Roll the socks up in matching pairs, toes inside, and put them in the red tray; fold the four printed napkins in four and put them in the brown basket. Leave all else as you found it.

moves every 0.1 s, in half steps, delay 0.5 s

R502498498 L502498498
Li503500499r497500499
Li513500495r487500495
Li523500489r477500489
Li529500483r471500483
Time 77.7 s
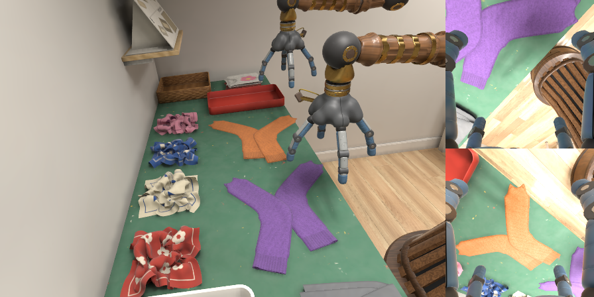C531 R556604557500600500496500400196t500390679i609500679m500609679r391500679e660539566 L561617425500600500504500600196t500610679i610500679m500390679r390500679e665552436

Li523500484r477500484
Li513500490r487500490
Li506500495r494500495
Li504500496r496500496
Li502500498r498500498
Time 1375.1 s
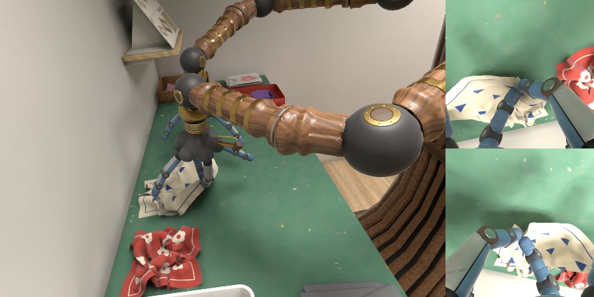C531 R468628476497599490473489404000t500491678i640500661m500511678r359500661e534530562 L472628423495599509541510409000t500510679i653500651m502491675r360500660e552559345

hold
R502498502
hold
hold
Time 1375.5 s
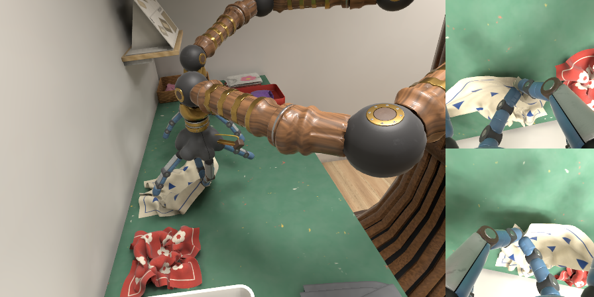C531 R467628476498599490473490404000t500491678i640500661m500511678r359500661e533530562 L472628423496599509541510409000t500510679i653500651m502491675r360500660e552559346

hold
R518486507500502502500 L518486501500498502500
R531476512498504502500 L532476504502496502500
R537470514498504500500e512482527 L536470504502494500500e505502492
R537472514498504500500e512480523 L536470504e507494487
R535472514498504500500 L536472504502496500500e507492486
R535474514498504498500 L534474504502496500500e507492486
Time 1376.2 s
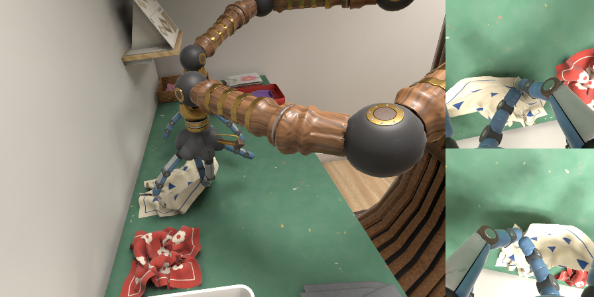C531 R468628477498599490473490404000t500491678i640500661m500511678r359500661e534530564 L472628423496599509541510409000t500510679i653500651m502491675r360500660e553558345

R535472514498504498500 L534474504502496500500e507496487
R533472514500504500500 L536472504500496500500
R535472514500504500500 L536472504500496500500
R535472512498506500500 L534472504502496500500
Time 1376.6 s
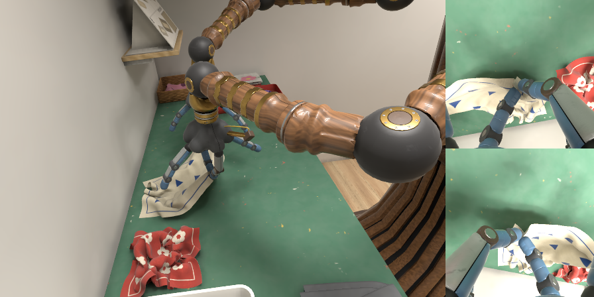C531 R475622480496599489470488405000t500491678i640500661m500511678r359500661e538524571 L480622424495599510544512411000t500510679i653500651m502491675r360500660e556557340

R535472514 L534474504502496500500
R533474512498504498500 L534476504502496500500
R521484509e507488508 L522484503
Re498498496
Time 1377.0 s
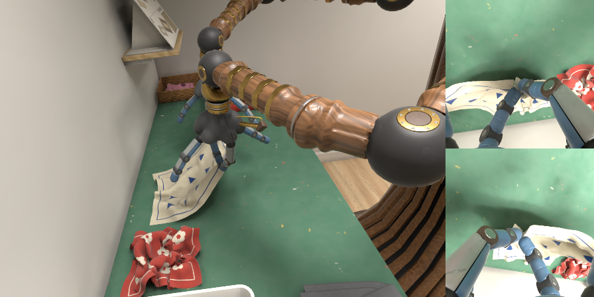C531 R482616483495599488467487407000t500491678i640500661m500511678r359500661e541520577 L487616424493599511547513413000t500510679i653500651m502491675r360500660e558556336

hold
hold
hold
hold
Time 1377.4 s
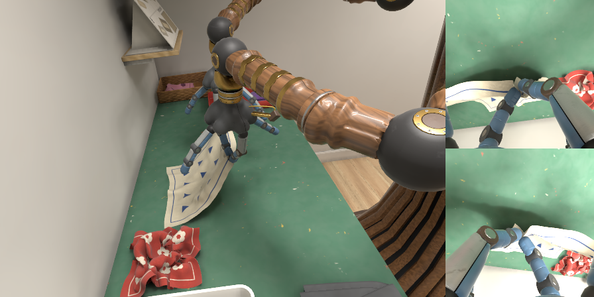C531 R489610485495599487463486408000t500491678i640500661m500511678r359500661e545516583 L494611425492599512550514415000t500510679i653500651m502491675r360500660e560556333

hold
hold
R502496500 L502496500
R502488500e496492494 L502488500e496486502
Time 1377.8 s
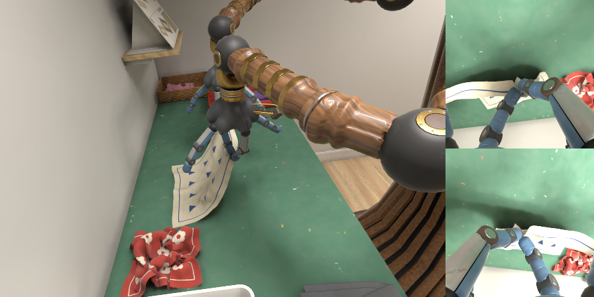C531 R489611485495599487463486408000t500491678i640500661m500511678r359500661e545516582 L494611425493599512550514414000t500510679i653500651m502491675r360500660e560556333

R502476500e496480494 L502476500e496474502
R502462500e496470494 L502462498e496466504
R504452500e496464496 L502452500e496460504
R504448500e496460496 L502448500e496456504
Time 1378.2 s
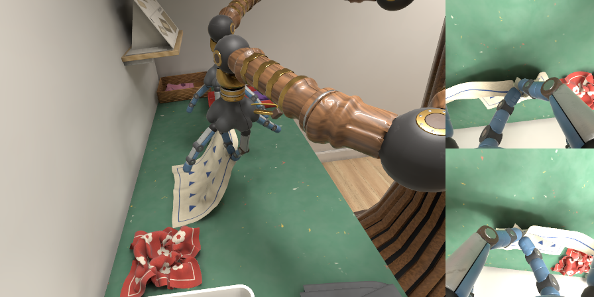C531 R490610485495599487464486408000t500491678i640500661m500511678r359500661e545516582 L494610425493599512550514414000t500510679i653500651m502491675r360500660e560556333

R502452500e496460494 L504450500e496456504
R502456500e496464494 L502456500e496458504
R502458500e496466494 L502458500e496460504
R502458500e496466494 L502458500e496462504
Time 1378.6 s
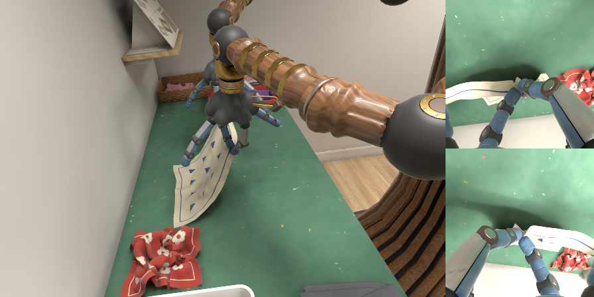C531 R489603485495599487464486408000t500491678i640500661m500511678r359500661e545509582 L494603425493599512550514414000t500510679i653500651m502491675r360500660e560548333

R502460500e496468494 L502460500e496464504
R504464500e496470494 L502464500e496466504
R504466500e496472494 L502466500e496468504
R502468500e496476494 L502468500e498472504
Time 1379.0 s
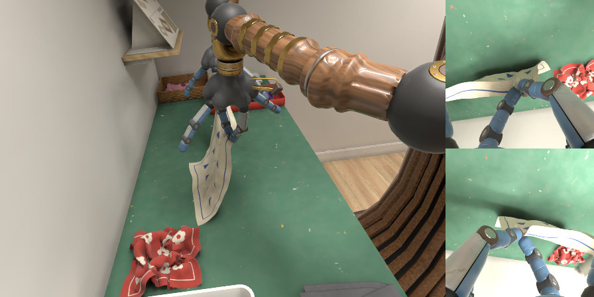C531 R490593485495599487464486408000t500491678i640500661m500511678r359500661e545499583 L494593425493599512550514414000t500510679i653500651m502491675r360500660e560538333

R502466500e496474494 L504466500e498470504
R502464500e496470494 L504464500e498466504
R502460500e496466494 L502460500e496462504
R504462500e496470494 L502462500e496464506
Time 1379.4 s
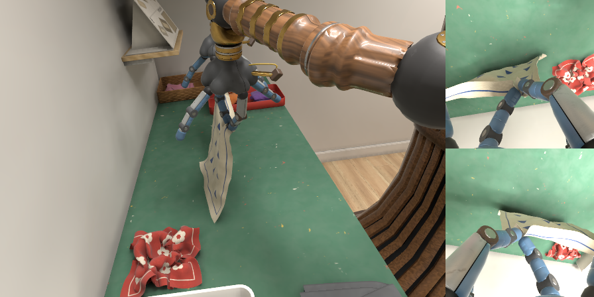C531 R490585485495599487464486408000t500491678i640500661m500511678r359500661e545491582 L494585425493599512550514414000t500510679i653500651m502491675r360500660e560530333

R504464500e496470494 L502464500e496464506
R502468500e496470494 L502468500e498466504
R502478500e494478494 L502478500e498476504
R502490500e496496496
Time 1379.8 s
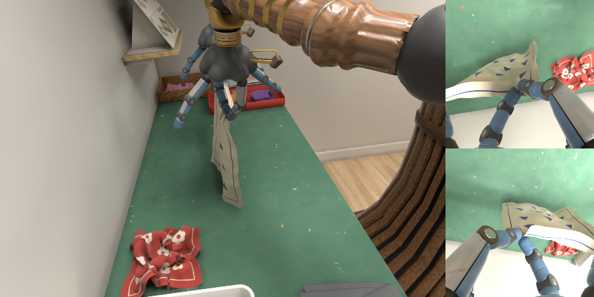C531 R489577485495599487464486408000t500491678i640500661m500511678r359500661e545483582 L494577425493599512550514414000t500510679i653500651m502491675r360500660e560523333

hold
hold
hold
L504496500
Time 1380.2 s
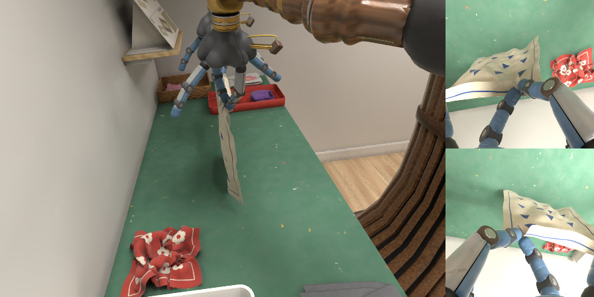C531 R490571485495599487464486408000t500491678i640500661m500511678r359500661e545476582 L494571425493599512550514414000t500510679i653500651m502491675r360500660e560516333

hold
hold
hold
B494495500
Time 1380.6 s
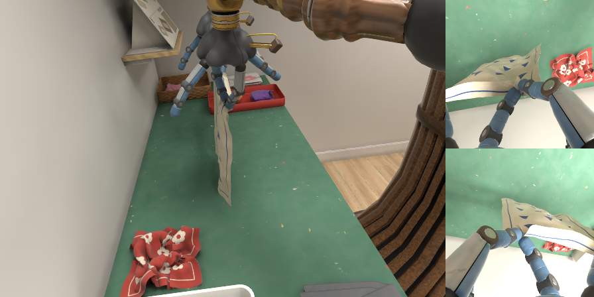C531 R489571485495599487464486408000t500491678i640500661m500511678r359500661e545476582 L494571425493599512550514414000t500510679i653500651m502491675r360500660e560516333

B484487500
B474478500
B466471500
B459466500
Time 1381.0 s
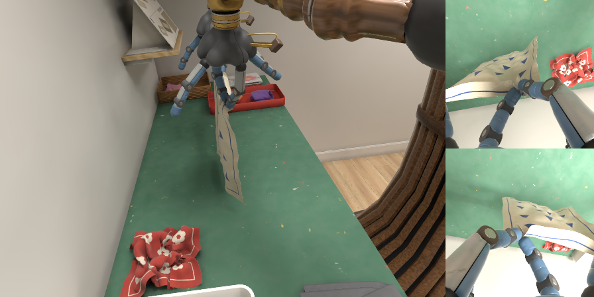C531 R489570485495599487464486408000t500491678i640500661m500511678r359500661e545476582 L494571425493599512550514414000t500510679i653500651m502491675r360500660e560515333

B454462500
B454462500
B457464500
B462468500
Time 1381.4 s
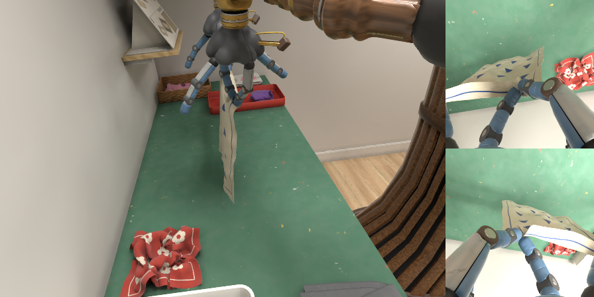C531 R499570494495599487464486408000t500491678i640500661m500511678r359500661e555476592 L503571433493599512550514414000t500510679i653500651m502491675r360500660e570515342

B469474500
B478482500
B489491500
hold
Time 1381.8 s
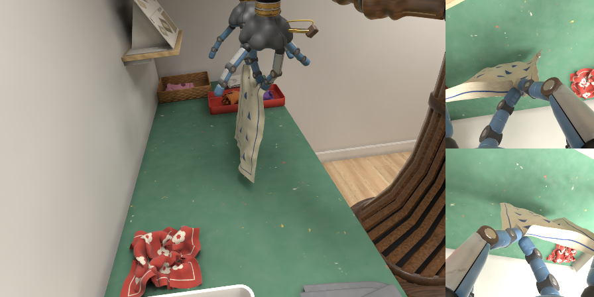C531 R519570513495599486464486408000t500491678i640500661m500511678r359500661e573476609 L523570452493599512550514414000t500510679i653500651m502491675r360500660e588515360

R498500494502500500500
hold
hold
R510494505
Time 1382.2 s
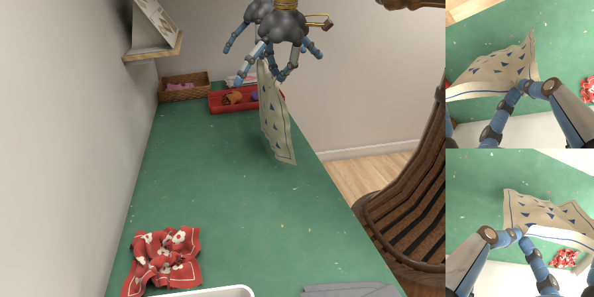C531 R528570522495599486464485408000t500491678i640500661m500511678r359500661e583477618 L533570462493599512550514414000t500510679i653500651m502491675r360500660e598516369

hold
hold
hold
hold
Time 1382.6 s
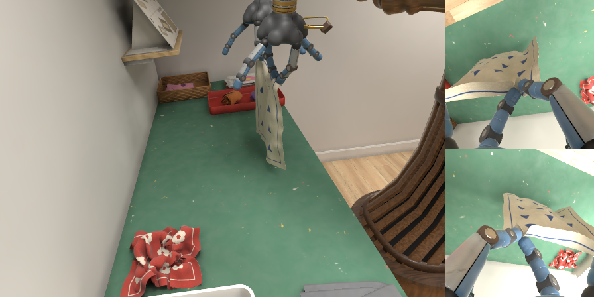C531 R527571521495599487464486408000t500491678i640500661m500511678r359500661e582476618 L531571460493599512550514415000t500510679i653500651m502491675r360500660e598516369

hold
hold
hold
hold
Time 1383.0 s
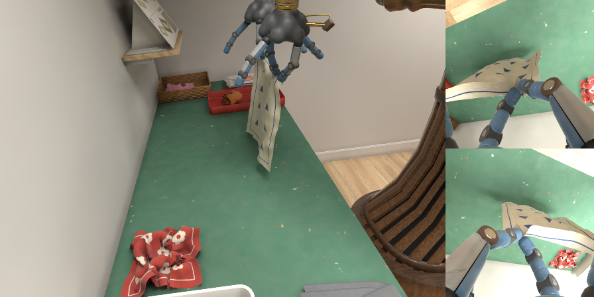C531 R528570522495599487464486408000t500491678i640500661m500511678r359500661e583476618 L532570461493599512550514414000t500510679i653500651m502491675r360500660e598515369

hold
hold
hold
hold
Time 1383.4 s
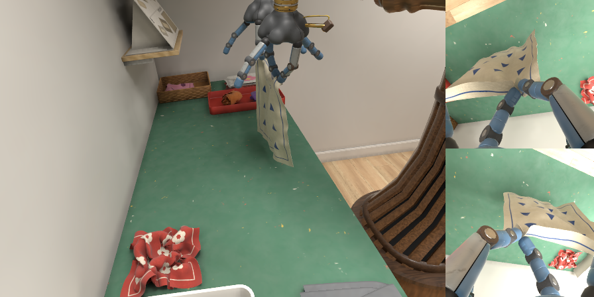C531 R527570521495599487464486408000t500491678i640500661m500511678r359500661e583476618 L532571461493599512550514414000t500510679i653500651m502491675r360500660e598515369

hold
hold
hold
hold
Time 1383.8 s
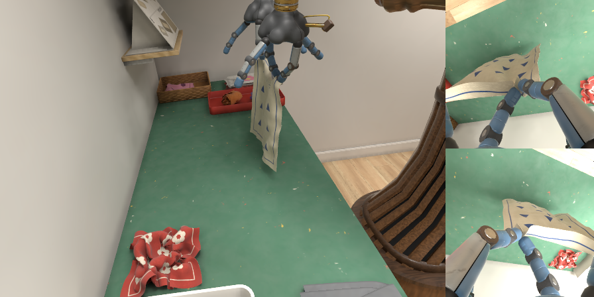C531 R527571521495599487464486408000t500491678i640500661m500511678r359500661e583476618 L532571461493599512550514414000t500510679i653500651m502491675r360500660e598515369

hold
hold
hold
hold
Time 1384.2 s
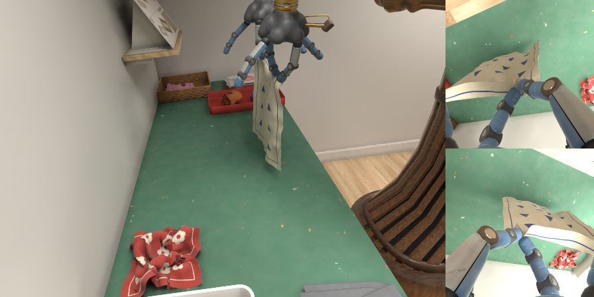C531 R527570521495599487464486408000t500491678i640500661m500511678r359500661e583476618 L532571461493599512550514414000t500510679i653500651m502491675r360500660e598515369

hold
hold
hold
hold
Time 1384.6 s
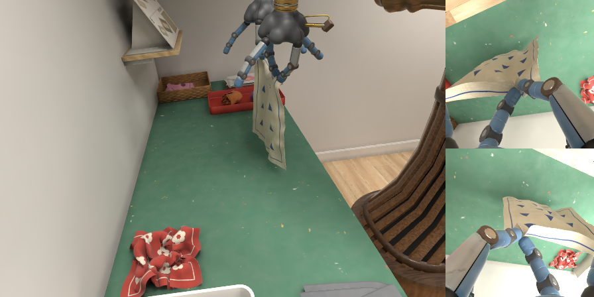C531 R527570521495599487464486408000t500491678i640500661m500511678r359500661e583476618 L532571461493599512550514414000t500510679i653500651m502491675r360500660e598515369

hold
hold
hold
hold
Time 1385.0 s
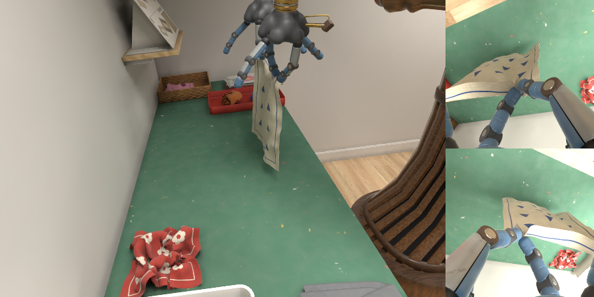C531 R527570521495599487464486408000t500491678i640500661m500511678r359500661e583476618 L532571461493599512550514414000t500510679i653500651m502491675r360500660e598515369

hold
hold
hold
hold
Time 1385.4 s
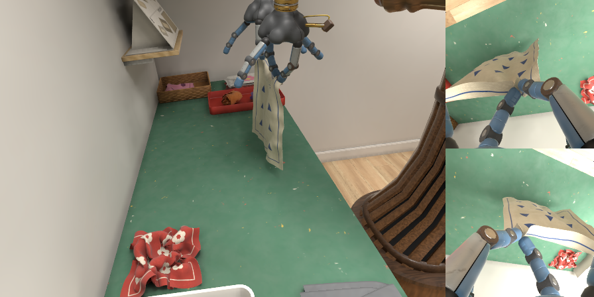C531 R527570521495599487464486408000t500491678i640500661m500511678r359500661e583476618 L532571461493599512550514414000t500510679i653500651m502491675r360500660e598515369

hold
hold
hold
hold
